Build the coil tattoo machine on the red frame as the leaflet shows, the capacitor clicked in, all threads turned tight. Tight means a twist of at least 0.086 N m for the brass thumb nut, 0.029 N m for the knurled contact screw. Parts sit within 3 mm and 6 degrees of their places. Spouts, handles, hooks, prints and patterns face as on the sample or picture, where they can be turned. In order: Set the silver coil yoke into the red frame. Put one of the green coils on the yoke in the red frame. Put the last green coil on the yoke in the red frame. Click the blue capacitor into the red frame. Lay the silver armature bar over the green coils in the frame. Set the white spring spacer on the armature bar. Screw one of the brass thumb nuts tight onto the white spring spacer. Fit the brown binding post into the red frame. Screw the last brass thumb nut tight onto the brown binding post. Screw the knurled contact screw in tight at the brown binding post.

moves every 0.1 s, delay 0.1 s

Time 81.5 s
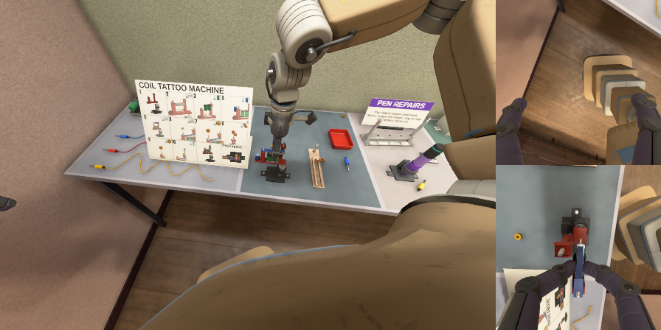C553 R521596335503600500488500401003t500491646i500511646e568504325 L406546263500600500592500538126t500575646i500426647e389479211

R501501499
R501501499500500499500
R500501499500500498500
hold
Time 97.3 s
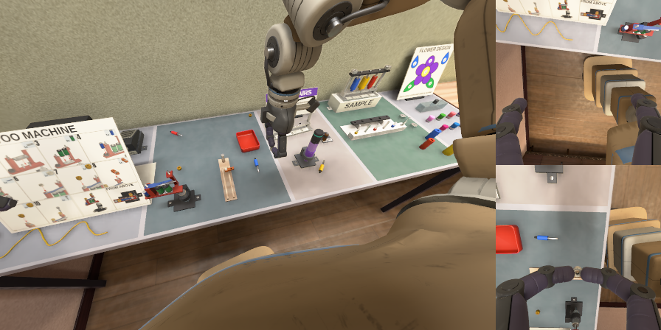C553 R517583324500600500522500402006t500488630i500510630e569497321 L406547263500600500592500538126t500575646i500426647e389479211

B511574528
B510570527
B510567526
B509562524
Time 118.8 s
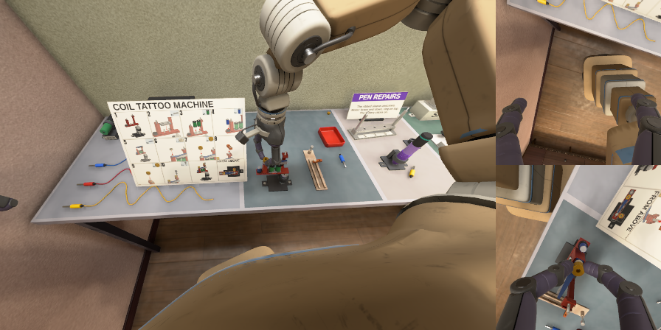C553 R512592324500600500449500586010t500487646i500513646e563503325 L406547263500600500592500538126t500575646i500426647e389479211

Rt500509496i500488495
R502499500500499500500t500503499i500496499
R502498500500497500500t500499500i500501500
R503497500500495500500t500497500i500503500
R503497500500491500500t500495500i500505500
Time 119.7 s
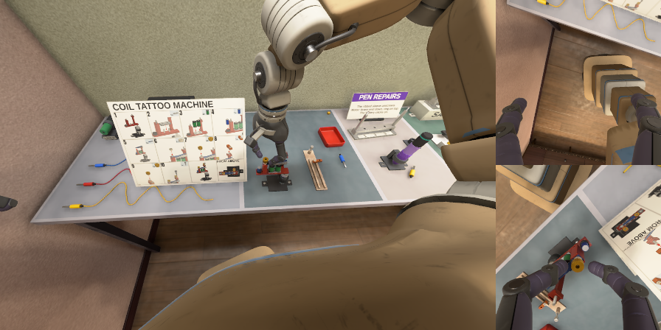C553 R512591325500600500418500557026t500478646i500521647e563501324 L406547263500600500592500538126t500575646i500426647e389479211

R492499498500485501500
R491500492500476500500
R490499490500470500500
R489499491500468500500t500503499
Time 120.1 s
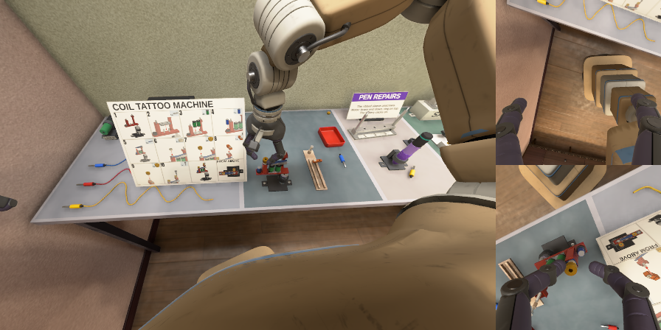C553 R509591323500600500405500530028t500476647i500521647e559500323 L406547263500600500592500538126t500575646i500426647e389479211

R490499494500468501500e489495496
R491499497500468501500t500505499
R494499500501468501500
R497499502501468500500
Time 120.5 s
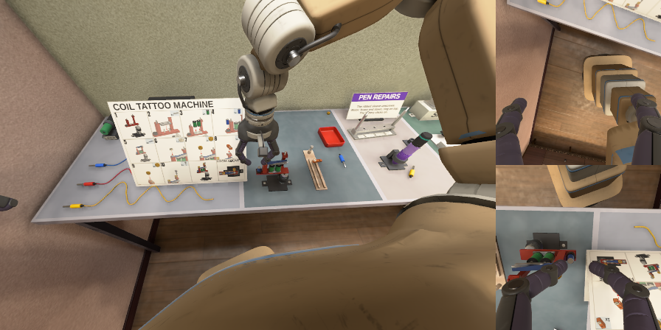C553 R505591321500600500401500486024t500481646i500521647e555499323 L406547263500600500592500538126t500575646i500426647e389479212

R500499504500467500500
R503499503500468500500t500499500
R506499502500468500500t500498500
R509499501500467500500t500497501e505495497
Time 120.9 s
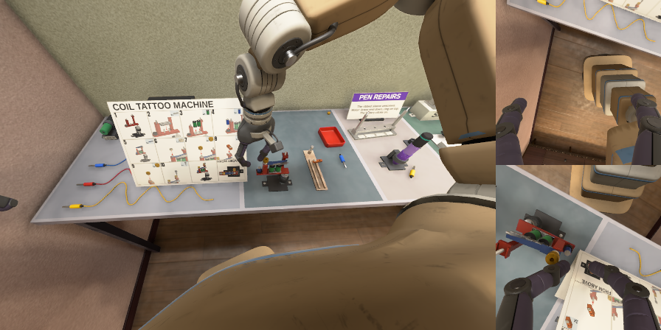C553 R505591322500600500418500443022t500482645i500521647e555498322 L406547263500600500592500538126t500575646i500426647e389479211

R512499501500467500500t500495501e508494497
R514499500500468500500t500495502e510495498
R517500499500468500500t500494502e511496499
R518500496500468500500t500495502
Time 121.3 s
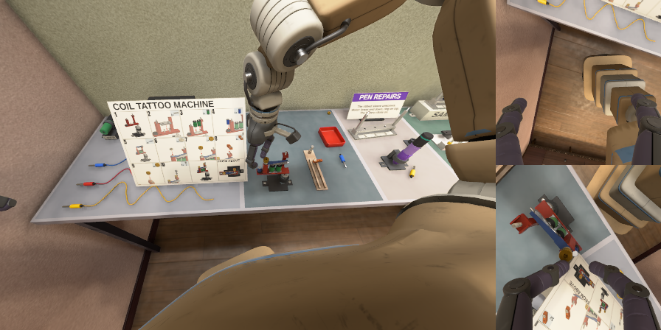C553 R510591323500600500452500412026t500478646i500521647e560495320 L406547263500600500592500538126t500575646i500426647e389479211

R517500494500468500500
R515500493500468500500
R512499492500468500500t500501499
R510499491500468500500t500502499
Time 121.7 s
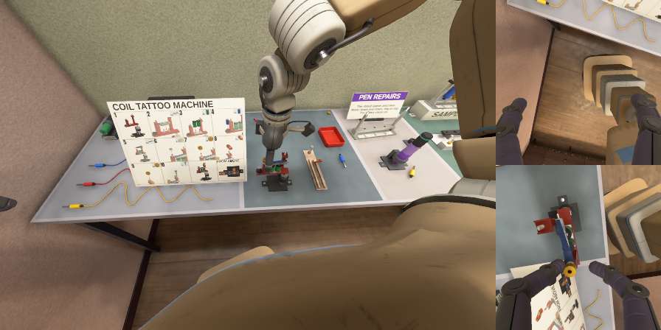C553 R515591321500600500495500400030t500475647i500521647e564494320 L406547263500600500592500538126t500575646i500426647e389479211

R508499491500468500500t500503499
R506499491500467500500t500505499e501495497
R502498492500468500500t500506498
R498498493500467500500t500506498
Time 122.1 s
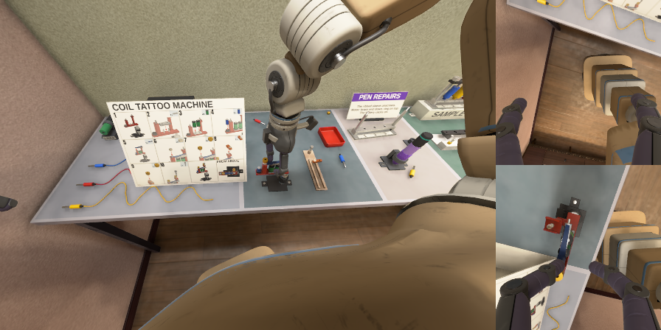C553 R518592318500600500539500408027t500477646i500521647e565493319 L406547263500600500592500538126t500575646i500426647e388479211

R494498495500467500500
R494498499500468500500
R495499503500468500500
R496499506500468501500t500497501e495499498
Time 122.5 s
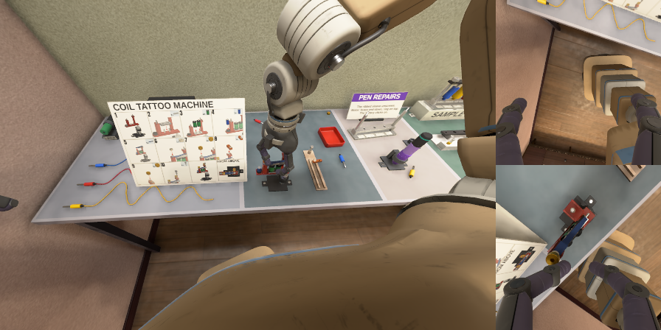C553 R517591318500600500576500435021t500484644i500521647e564492319 L406547263500600500592500538126t500575646i500426647e389479211

R496499509500468501500t500495502
R497499511501468500500t500494502
R498500514501468500500t500493503
R500500516501468500500t500493502e500507505
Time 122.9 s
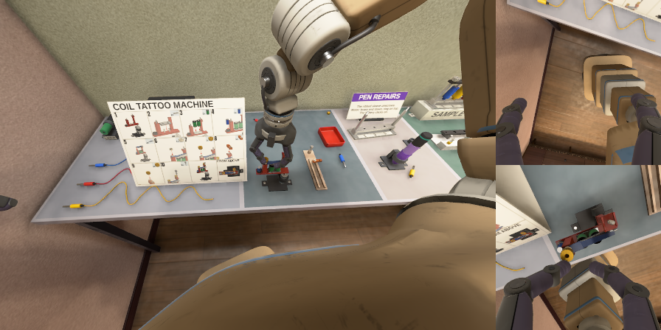C553 R515591322500600500597500476025t500479646i500521647e562492318 L406547263500600500592500538126t500575646i500426647e389479212

R503500516500468500500
R505500514500469500500
R505499512500468500500t500502500e504505504
R506499510501468500500t500503499e506507505
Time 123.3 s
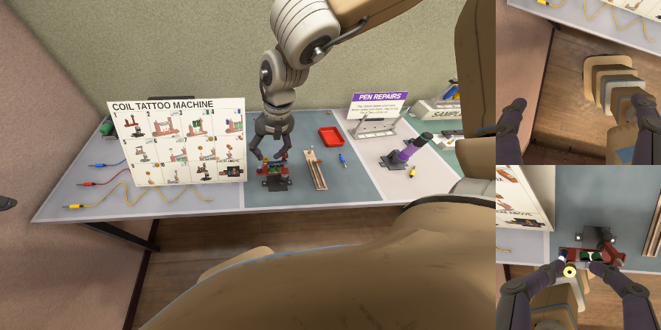C553 R516591328500600500598500521029t500475647i500521647e564494320 L406547263500600500592500538126t500575646i500426647e389479211

R507499508501468500500t500504499
R508499506500468500500t500505499e505504503
R508499503500467500500t500505499e506506504
R507499499500467500500t500504499
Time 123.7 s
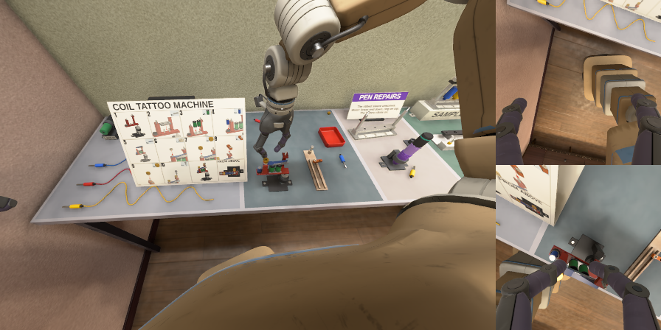C553 R518591331500600500579500562025t500479646i500521647e567496321 L406547263500600500592500538126t500575646i500426647e389479210

R505500495500467500500
R501499494500467500500
R498499494500468500500t500499500
R495499493500468500500t500497501
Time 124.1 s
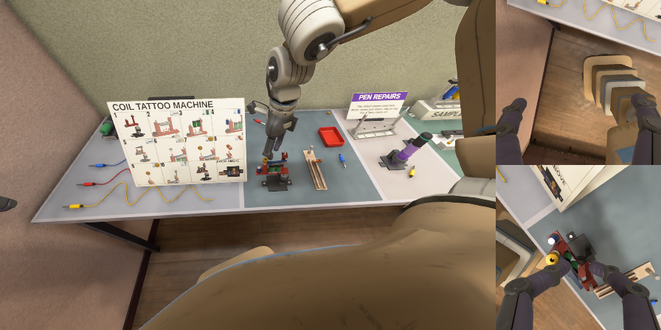C553 R518592330500600500542500591021t500483645i500521647e567496321 L406547263500600500592500538126t500575646i500426647e389479211

R493499492500468500500
R490499491500468500500t500494502
R486499492500468500500t500493502
R485499493500470500500t500493502e484495496
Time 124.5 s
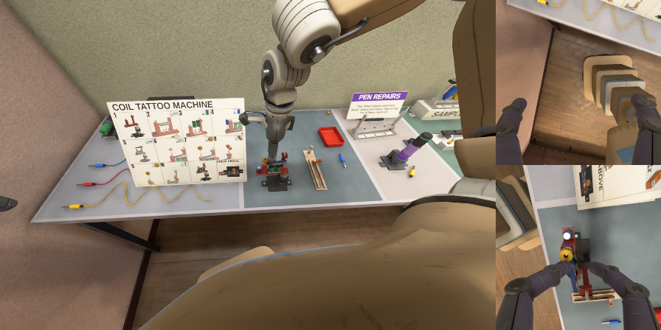C553 R515592327500600500499500600025t500479646i500521647e562494320 L406547263500600500592500538126t500575646i500426647e388479211

R490501493500481501500
R497503492500493501500
R502502493t500502499
hold
